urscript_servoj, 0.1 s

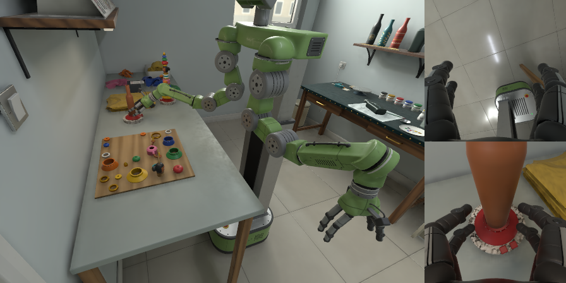R joints 35 -22 66 60 33 -60 86, 592 -484 75, 77 -27 -57, -33 -95 0, 71, tips 18 -43 147, 18 43 147, -18 44 146, -18 -44 146. L joints 96 -11 80 53 57 -144 119, 29 659 124, -2 19 -98, 93 -36 -9, 126, tips 18 74 147, 18 -74 147, -18 -74 147, -18 74 147. Torso joints 646. Base. Camera 556 833 664, -31 -77 -56, -94 35 4
servoj([0.6065, -0.3796, 1.1510, 1.0445, 0.5674, -1.0458, 1.5071]) # right
rq_move(112) # right
set_thumb([0.018, -0.043, 0.147]) # right
set_index([0.018, 0.043, 0.147]) # right
set_middle([-0.018, 0.044, 0.146]) # right
set_ring([-0.018, -0.044, 0.146]) # right
servoj([1.6823, -0.1895, 1.3976, 0.9169, 0.9921, -2.5125, 2.0805]) # left
rq_move(0) # left
set_thumb([0.018, 0.074, 0.147]) # left
set_index([0.018, -0.074, 0.147]) # left
set_middle([-0.018, -0.074, 0.147]) # left
set_ring([-0.018, 0.074, 0.147]) # left
set_torso([0.646])
set_base([0.000, 0.000, 0.0000])

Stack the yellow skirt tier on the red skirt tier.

servoj([0.6227, -0.4918, 1.2422, 1.1425, 0.6858, -1.1735, 1.4619]) # right
rq_move(127) # right
set_thumb([0.018, -0.039, 0.147]) # right
set_index([0.018, 0.037, 0.147]) # right
set_middle([-0.018, 0.038, 0.146]) # right
set_ring([-0.018, -0.038, 0.146]) # right
set_base([0.000, 0.000, 0.0001])
